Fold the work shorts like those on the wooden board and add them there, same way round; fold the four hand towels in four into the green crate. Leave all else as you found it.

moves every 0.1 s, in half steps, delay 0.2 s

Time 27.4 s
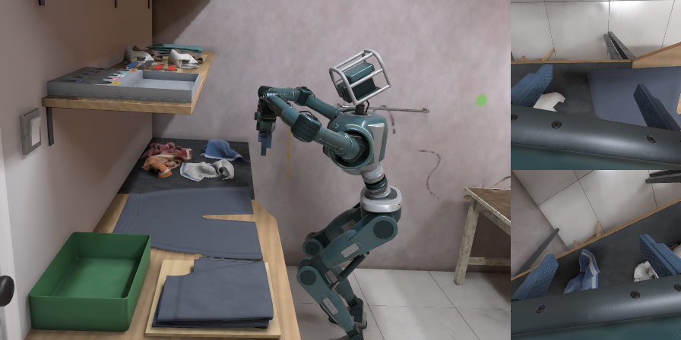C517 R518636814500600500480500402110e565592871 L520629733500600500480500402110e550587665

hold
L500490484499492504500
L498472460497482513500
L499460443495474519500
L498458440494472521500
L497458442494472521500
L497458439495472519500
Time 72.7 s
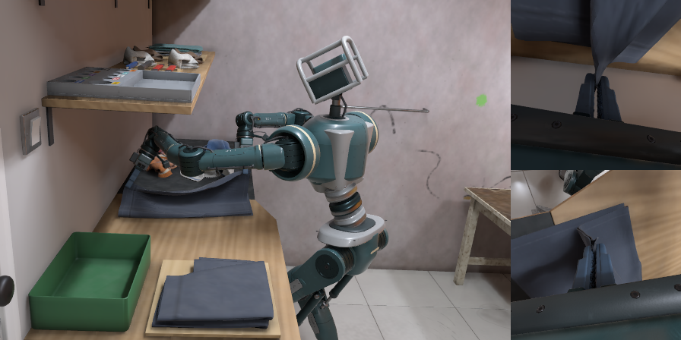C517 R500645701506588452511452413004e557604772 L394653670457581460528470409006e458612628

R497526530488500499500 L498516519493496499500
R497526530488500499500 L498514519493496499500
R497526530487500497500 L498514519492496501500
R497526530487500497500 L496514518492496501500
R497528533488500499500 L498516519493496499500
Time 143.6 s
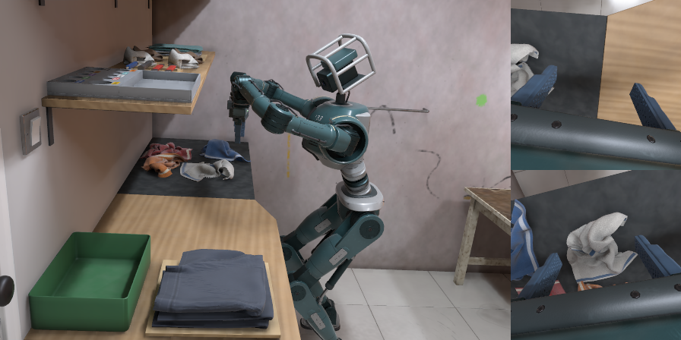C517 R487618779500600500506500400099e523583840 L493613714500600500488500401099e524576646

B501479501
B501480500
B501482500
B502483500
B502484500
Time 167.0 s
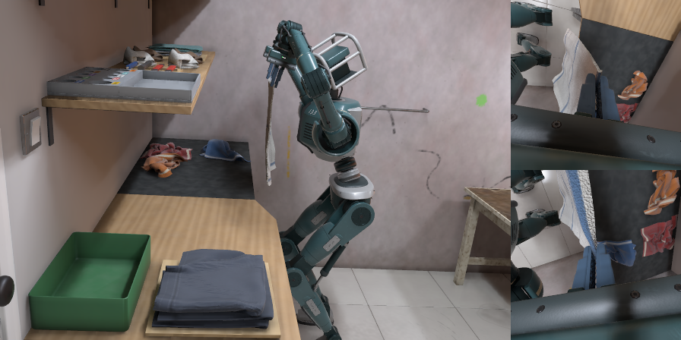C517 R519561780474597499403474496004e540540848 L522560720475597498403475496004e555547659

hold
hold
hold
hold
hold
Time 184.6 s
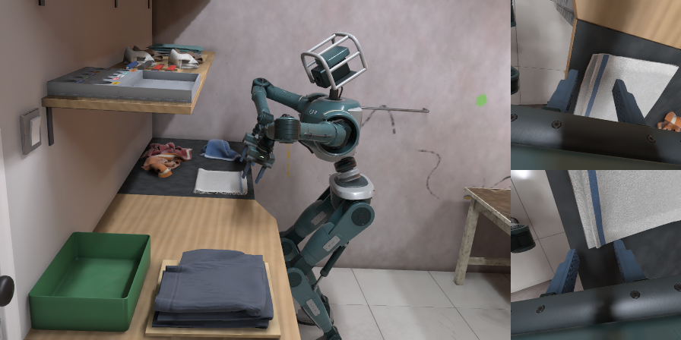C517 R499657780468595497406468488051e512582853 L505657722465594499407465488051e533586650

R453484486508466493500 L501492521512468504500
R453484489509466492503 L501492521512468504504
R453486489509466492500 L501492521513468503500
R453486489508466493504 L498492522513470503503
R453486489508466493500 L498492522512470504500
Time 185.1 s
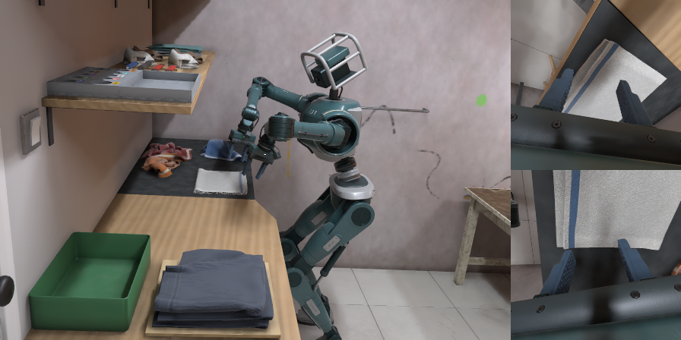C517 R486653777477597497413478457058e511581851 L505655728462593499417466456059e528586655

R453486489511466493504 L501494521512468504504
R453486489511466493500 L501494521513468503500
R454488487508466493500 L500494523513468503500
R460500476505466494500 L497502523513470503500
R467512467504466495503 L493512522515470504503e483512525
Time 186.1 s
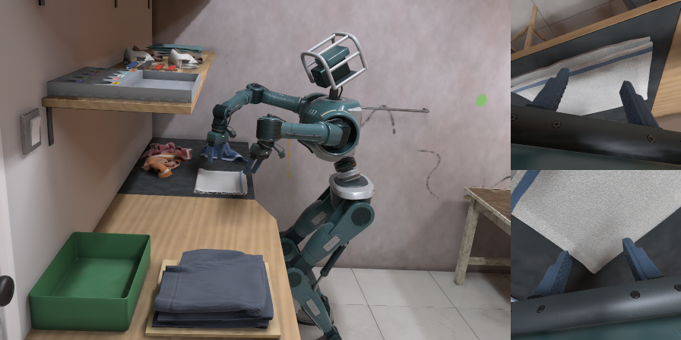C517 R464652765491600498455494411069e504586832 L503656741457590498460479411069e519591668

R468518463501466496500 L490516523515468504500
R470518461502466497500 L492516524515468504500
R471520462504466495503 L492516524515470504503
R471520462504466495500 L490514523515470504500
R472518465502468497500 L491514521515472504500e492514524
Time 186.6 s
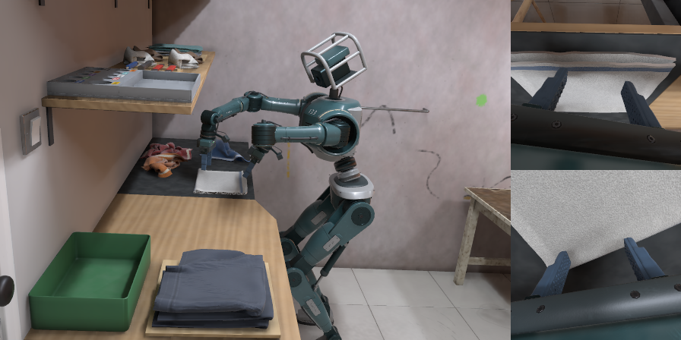C517 R456658754497600499486498401076e503593816 L501661747455589498489492401076e515598674

R482510478501480498500 L495508513510484503500e496506512
Le499504504
L502500501500500500500
R500500500
R500502500 L500502500
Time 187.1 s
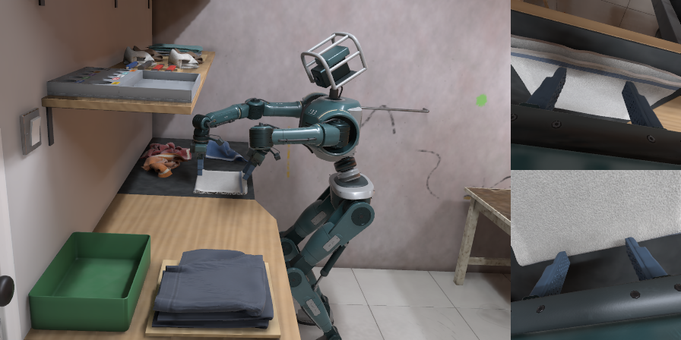C517 R451661749500600500505500400076e505599800 L499663751453588498505500400076e513601679

R497514500 L498510499499500494500
R494528501 L496518499501500488500
R494536501 L494522501501500486500
R494536501 L496522502500500487500
R497528500 L499520502501500493500
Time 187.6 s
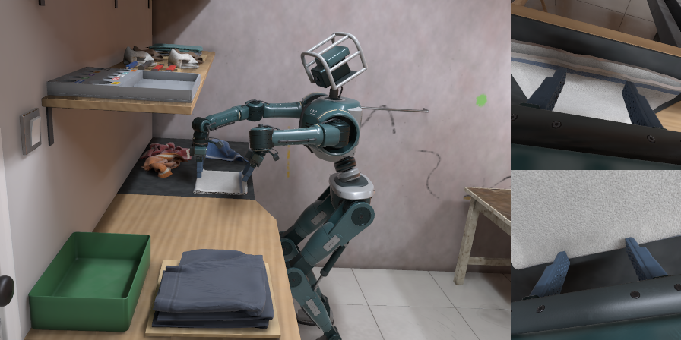C517 R450665749500600500504500400076e505601800 L499666751458591498505500400076e513603678

R500520500 L500518500
R499520502 L500518500
R498524503 L500518500
R496518505500500500500
L500508500
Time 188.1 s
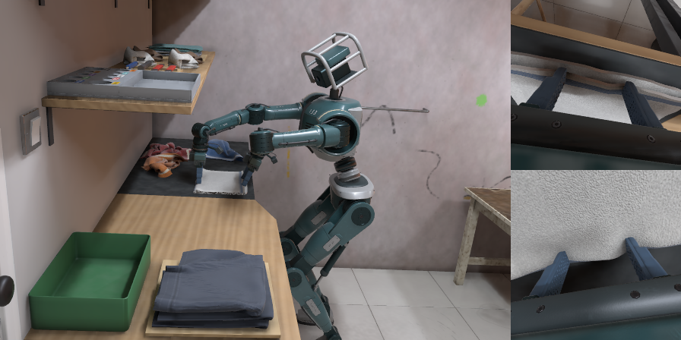C517 R450670748500600499505499400077e506604798 L498671751462592498505500400076e513606678

R496514505500500500490 L500508500500500497490
R496514505502500501490 L500508500500500497490
L500508500500500497490
hold
R496512502501502498490 L498508499501500498492
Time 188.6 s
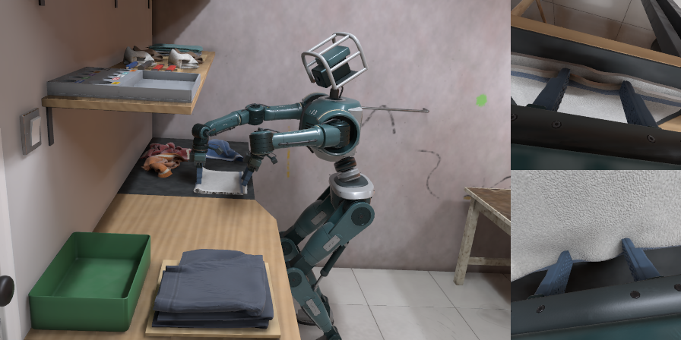C517 R450671749500600500506500400067e506605798 L498671751462592498505500400067e513606678

R496512502500502500490
R496514502500502500495
R497512500500500500500 L498508499498500499500
hold
hold
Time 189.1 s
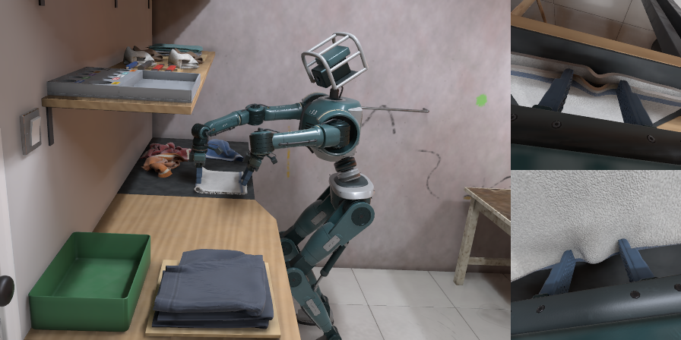C517 R450671749500600500505500400059e506605798 L498671751462593498505500400059e513606678

R497502500 L497502500500500500500
hold
hold
R498504499500500500500
hold
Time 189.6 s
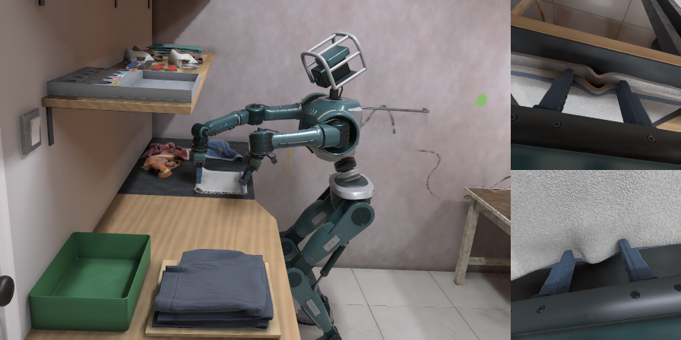C517 R450670749500600500505500400060e506605798 L498671751462592498505500400059e513606679

R497506500500500500490 L498504499500500500492
R497508500500500500490 L497506498501500498500
R497512500500500500494 L498510496500500497490
R500512500 L498510496
L498510499501500498509
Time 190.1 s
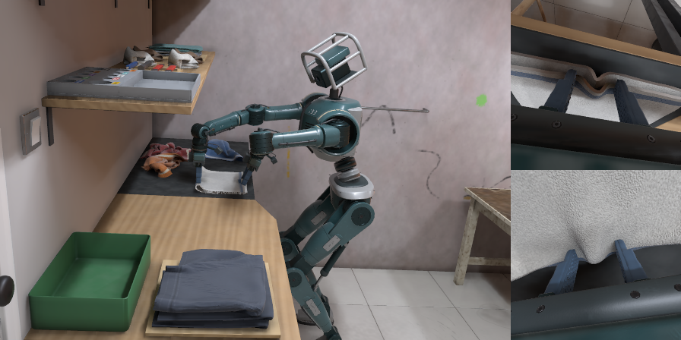C517 R450671749500600500505500400051e506605797 L498671751462593499505500400047e513606678

R500512500500500500492
hold
L498510496498500499490
L498510496498500499490
L500510497498500499496
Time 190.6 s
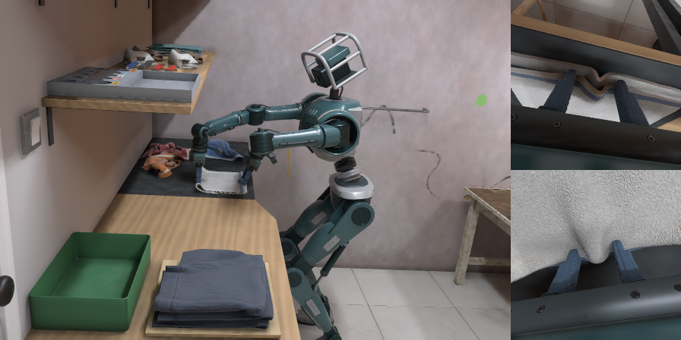C517 R450671749500600500505500400045e506605797 L498671751462593499505501400052e514606678

hold
R498512499500500500490 L498510499500500497490
R498512499500500500490 L498510499501500498490
R500512500 L500510497501500498494
hold
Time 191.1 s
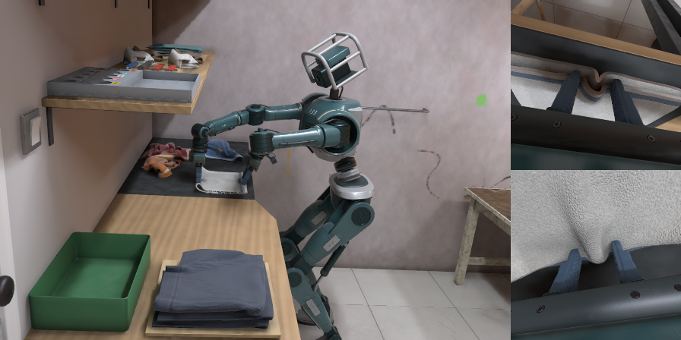C517 R450671749500600500505500400038e506605797 L498671751462593498505500400037e513606678

R500512500501500498492 L500510497498500499492
hold
R501512498
R501512498498500499500
hold
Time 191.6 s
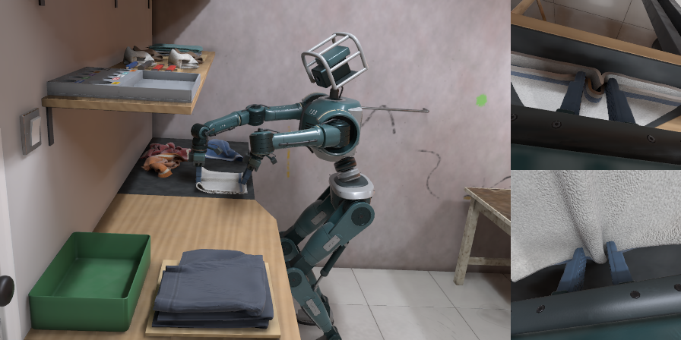C517 R450671749500600500505501400030e506605797 L498671751462592499505500400029e514606678

hold
R498502499 L498502499500500500500
hold
hold
hold
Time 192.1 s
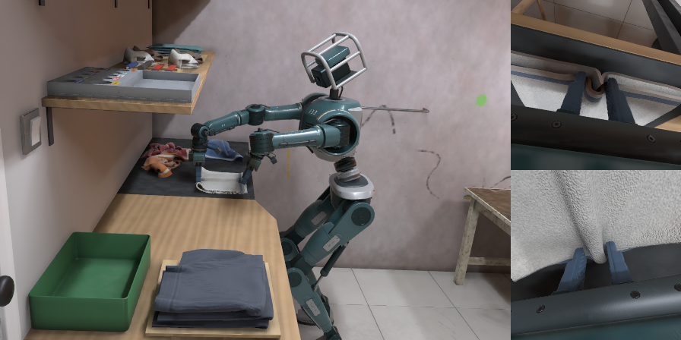C517 R449670749500600500505500400029e506605797 L498671751462592499505500400028e514606678

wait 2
R501510498500500500491 L500508500498500499492
R504514498 L500512500499500494490
L500510500500500484500
R501512498500500500490 L500510497501500473492
R501512498500500500490 L498510499500500467500
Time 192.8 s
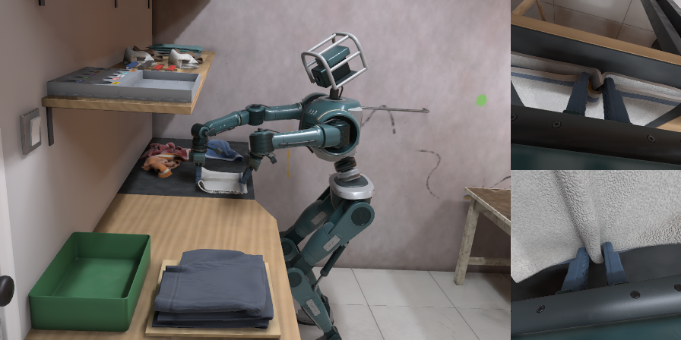C517 R450671749500600500504500400022e506605797 L498671751464593498505500400019e513606678

L500510497502500468500
R502510501500500500492 L498508499502500478493
R502510501500500500492 L498508499500500490493
R502512501500500497495 L500508500500500497495
R500512500500500497495 L500508500500500500495
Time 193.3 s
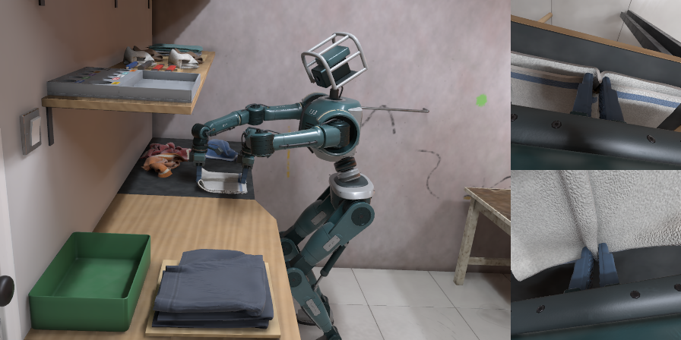C517 R450671749499600500504500400010e506605798 L498671751486599499505500400010e514607677

hold
hold
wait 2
R500500500 L500498500
R500490500 L500486500
R500480500 L500478500
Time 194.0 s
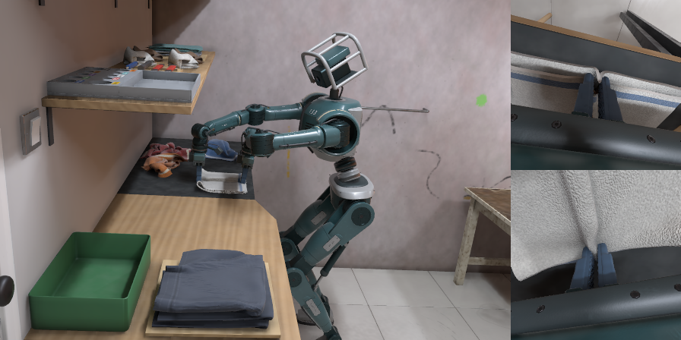C517 R450671749500600500505500400007e506605797 L498671751486599499505500400008e514607677

R500474500 L500474500
R499472502 L500472500
R499472502 L500472500
R499464502500502500500 L501464498500502500500e500472497
R500454503500504500500 L502454497500504500500
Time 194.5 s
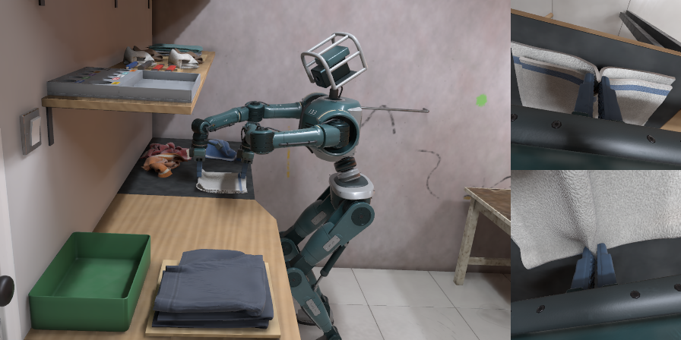C517 R450665749500600500504500400006e505602799 L497664751486599499505500400008e514604677

R501448506500506500500 L502448497500506500500
R501448506500506500500 L501448496500506500500
R501450506500506500500 L501450496500506500500
R501450506502506501500 L502450494500506500500
R501448506502506501500 L501450496500506500500
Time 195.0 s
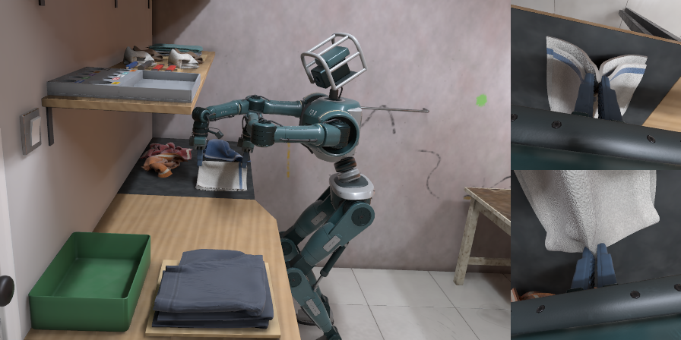C517 R450652750500600499500499400006e505596801 L498652750486599500500500400008e514597675

R501448508500508500500 L502452494500508497500
R503456515500516500500 L499456489500516497500
R510464523500526500500 L499462482500526500500
R512466527500532500500 L499466479500530500500
R512464530500532500500 L499466479500530500500
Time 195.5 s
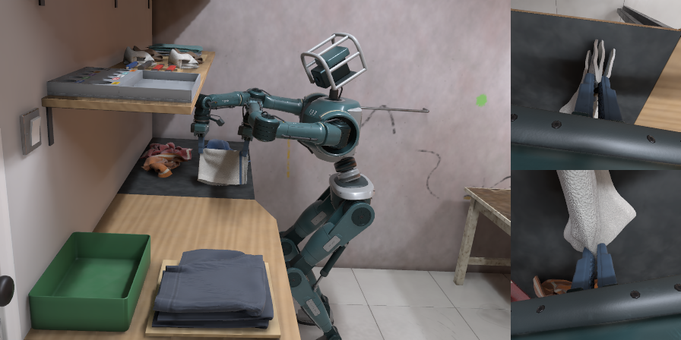C517 R451639753499600500490500401006e505588804 L498639748487599502489500401008e516591673

R513466528500532497500 L499466479500532500500
R512466527500532497500 L499466479500532500500
R512466527500530500500 L497468478500530500500e514486478
R513468528500530500500 L496468479499530502500
R518474529498532503500 L494474482496534502500
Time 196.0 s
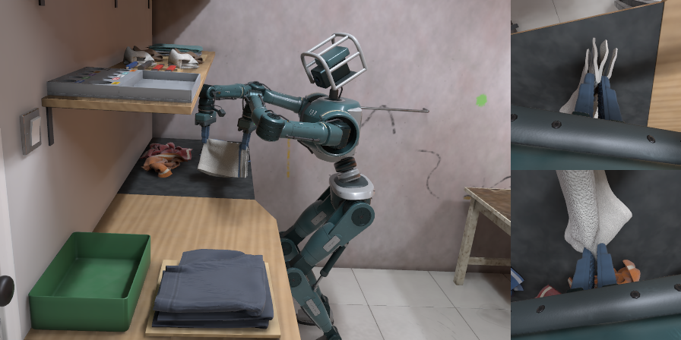C517 R455629760500600500461500408006e505582815 L498629742488599506461500408008e520589667

R522480527495534503500 L490480484495534503500
R525484527493536505500 L485482486492534507500
R526484525493536505500 L484484485492534507500
R525482527493534505500 L485484486492534507500
R525482527492534507500e519478553 L487484485494536508500
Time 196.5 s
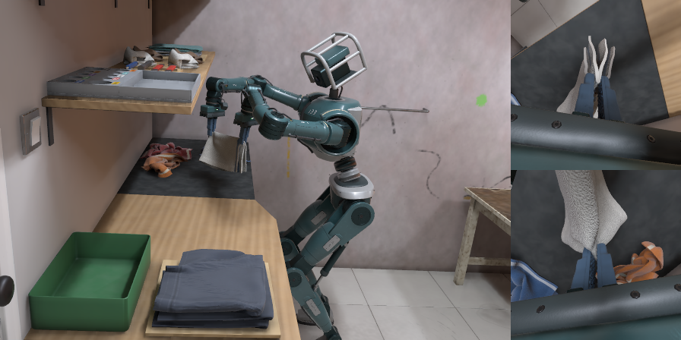C517 R460623767495600496434494425006e506576828 L495623737486599505434495425007e522586664

R525482527492534507500 L487482485494536508500
R526484525493534505500 L485482486492534507500
R524486521494534508500 L481486492494534508500
R524488518496534512500 L476488499496532512500
R525488517497532513500 L474490500496532515500
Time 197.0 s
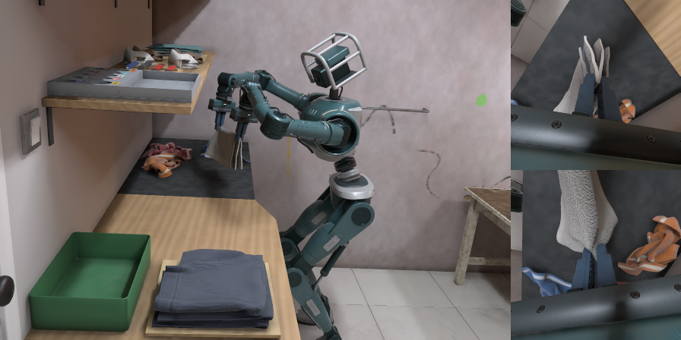C517 R467619774487599492415485450006e511571842 L491618733481598505414486450007e523585662

R525488517496532512500 L474490500496532515500
R523488516496532512500 L474490500495532513500
R523490516496532512500 L474488500495532513500e505496494
R525490517497532513500 L474488500497532513500e506498492
R525490517497530513500 L476488502497530513500e505500494
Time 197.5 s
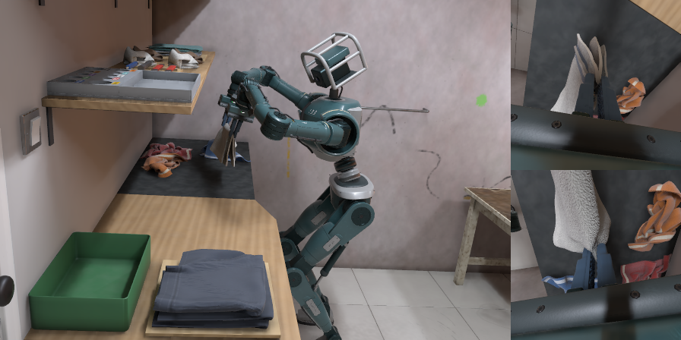C517 R474615779473596495406473478006e517567851 L484615734471595508406473479007e524586661

R515492510498520506500 L486494502497520508500
R505496504499508502500 L496498499
L498500499
hold
hold
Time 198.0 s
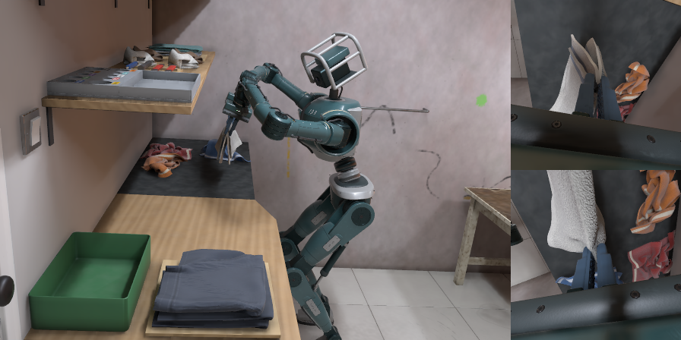C517 R478614781466594498406466496006e520564854 L480613734466593512406467496007e524585660

hold
hold
hold
hold
hold
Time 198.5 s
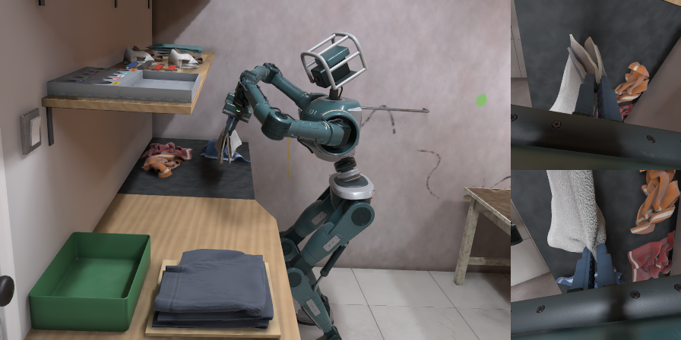C517 R478614781466594498406466496006e520564854 L480613734466593512406467496007e524585660

hold
hold
hold
hold
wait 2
R494508501499500514500 L496508499498500516500
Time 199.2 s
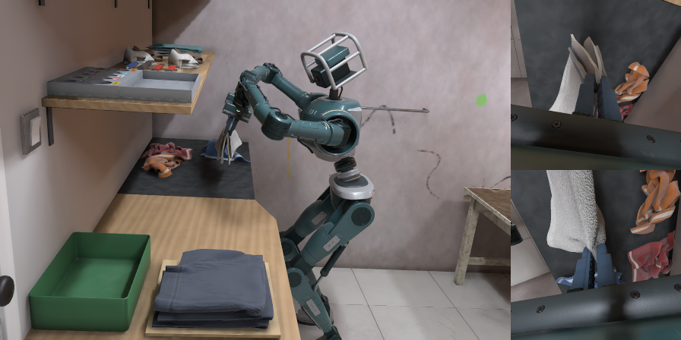C517 R478614781466594498406466496006e520564854 L480613734466593512406467496007e524585660

R489516501499500530500e510494510 L491514498498500532500
R490516500498500534500e510492510 L488516499498500534500
R491512498498500532500 L488516499498502532500
R494510501498500519500 L493510499498502522500
R499504502499500507500 L500502500499500507500
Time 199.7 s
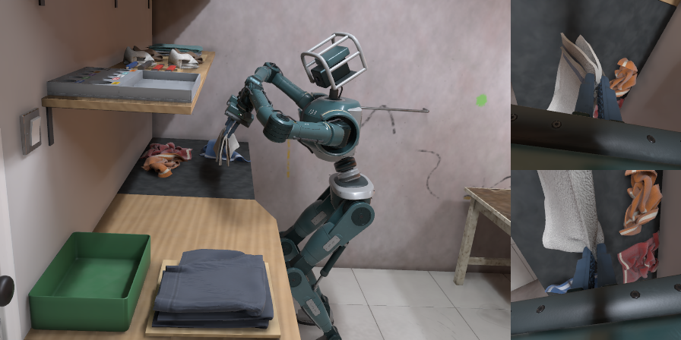C517 R476616781450587498413450496006e521563855 L478616734450586511413451496007e526587658

hold
hold
hold
hold
B500501500
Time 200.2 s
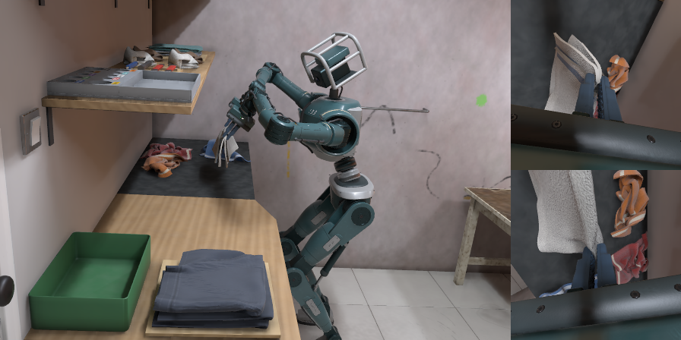C517 R476617781443582497418443496006e522563856 L477617734443582511418443496007e527588656

B500503500
B501505500
B501507500
B501508500
B501509500
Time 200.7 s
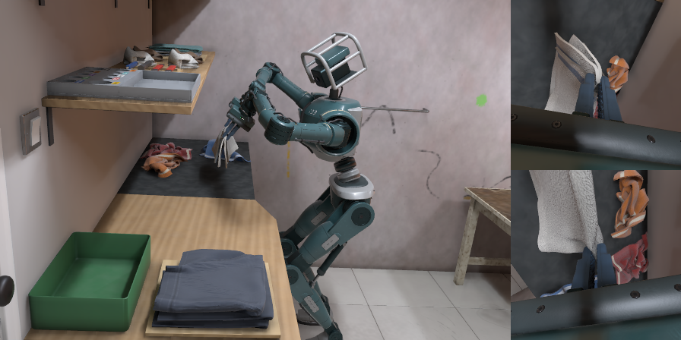C517 R476617780443582497418443496006e522563855 L477617733443582511418443496007e527588655

B501511500
B501513500
B501514500
B501515500
B502517500
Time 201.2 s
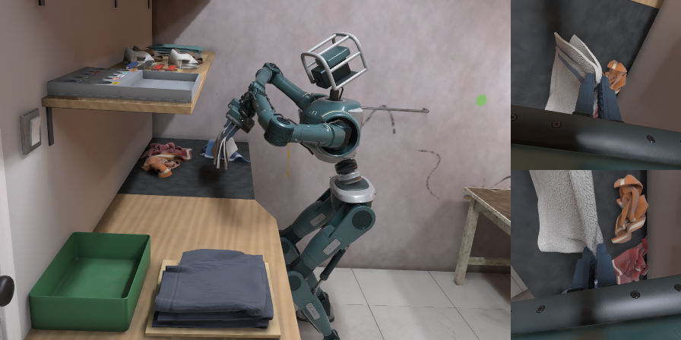C517 R475617775443582497418443496006e521563849 L477617727443582511418443496007e527588650

B502519500
B502520500
B502521500
B502522500
B503524500
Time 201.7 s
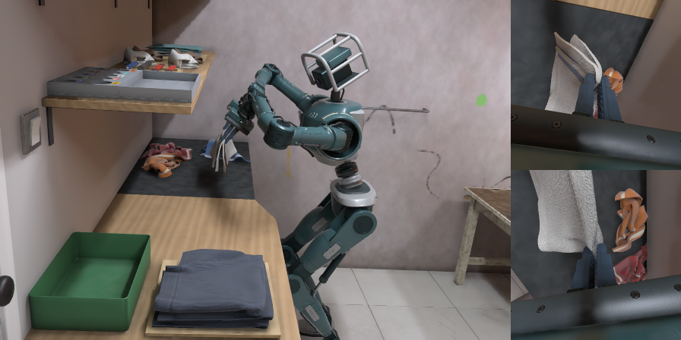C517 R475617765443582497418443496006e521563840 L477617717443582511418443496007e526588640

B503525500
B503526500
B502527500
B503529500
B503530500
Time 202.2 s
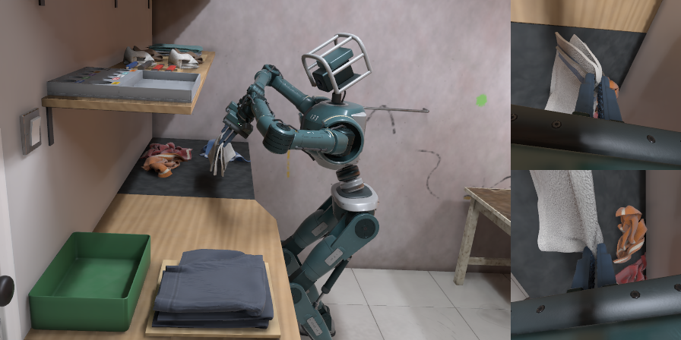C517 R474617752443582497418443496006e520563826 L476617704443582511418443496007e525588627

B503531501
B503532501
B503533500
B503534500
B504535500
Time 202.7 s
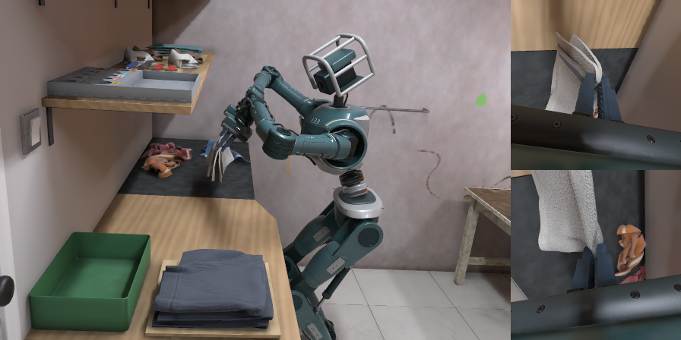C517 R473617735443582497418443496006e519563809 L475617687443582511418443496007e525588610

B504536500
B504536500
B504537500
B504538500
B503538500
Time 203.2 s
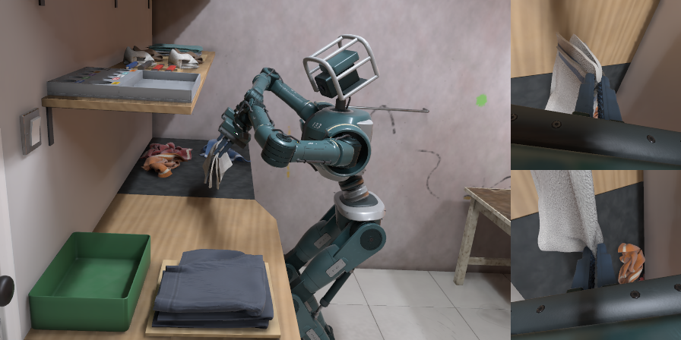C517 R472617715443582497418443496006e518563790 L474617668443582511418443496007e524588590

B503538500
L500500500 B504539500
B504540500
B504540500
B504541500
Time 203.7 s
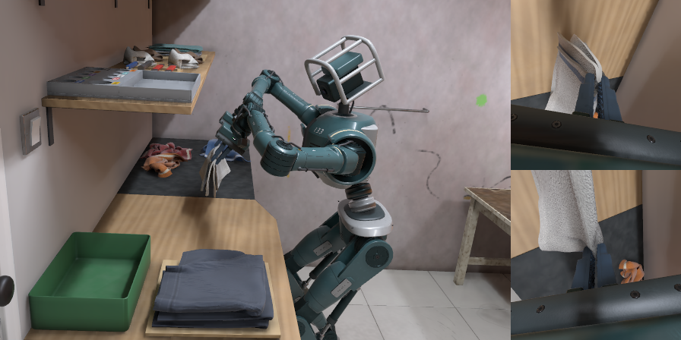C517 R471617695443582497418443496006e517563769 L473617647443582511418443496007e523588569

B504541500
B504541500
B504541501
B504541501
B505540500
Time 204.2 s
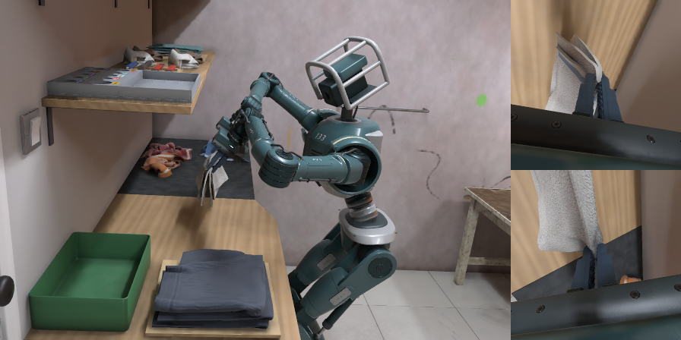C517 R470617672443582497418443496006e516563746 L472617624443582511418443496007e522588547

B505540500
B504541500
B504541500
B504540500
B504540500
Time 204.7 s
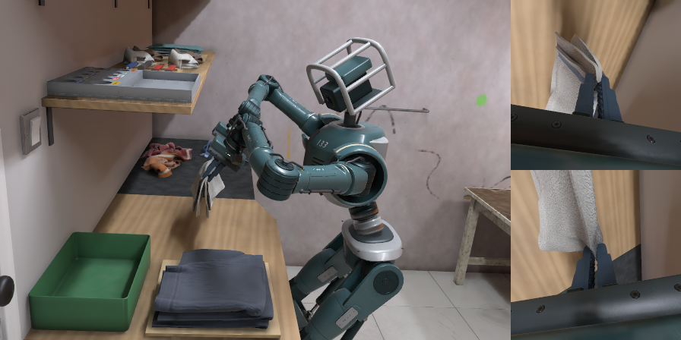C517 R469617649443582497418443496006e515563724 L471617602443582511418443496007e521588524

B504539500
B504539500
B504538500
B503538500
B503537500
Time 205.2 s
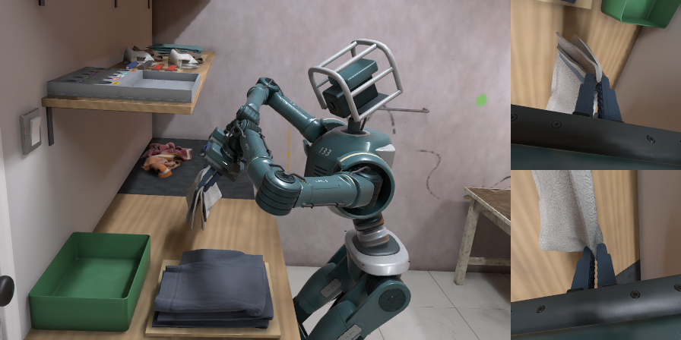C517 R468617627443582497418443496006e514563702 L470617580443582511418443496007e520588502

B504537500
B504536500
B504535500
B503534501
B503534501
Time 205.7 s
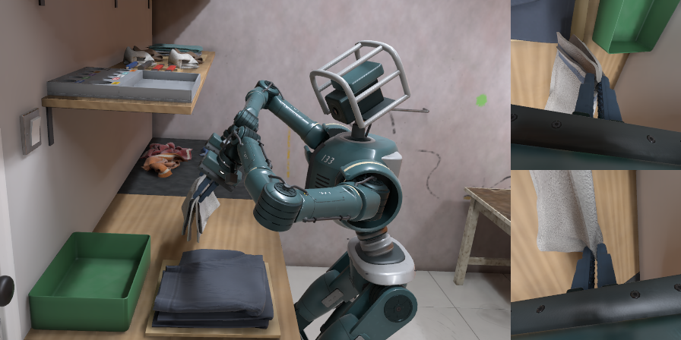C517 R467617607443582497418443496006e513563682 L469617559443582511418443496007e519588482

B503533500
B503531500
B503530500
B503529500
B503528500
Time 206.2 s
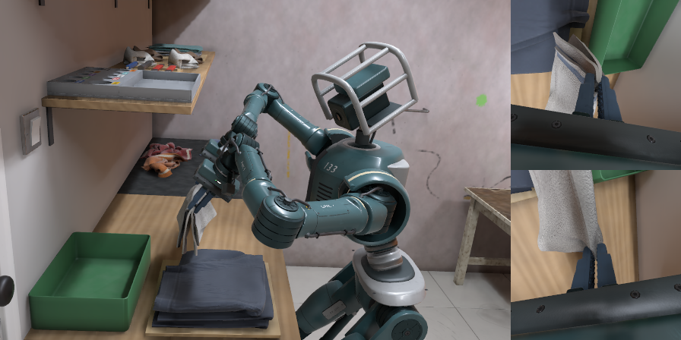C517 R466617588443582497418443496006e512563663 L468617541443582511418443496007e519588464

B503527500
B503526500
B503525500
B502523500
B502521500
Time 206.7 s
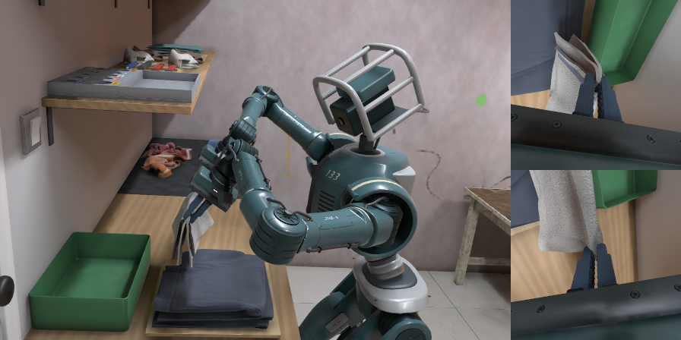C517 R466617573443582497418443496006e511563648 L468617525443582511418443496007e518588448

B502520500
B502519500
B502518500
B501516500
B501514500
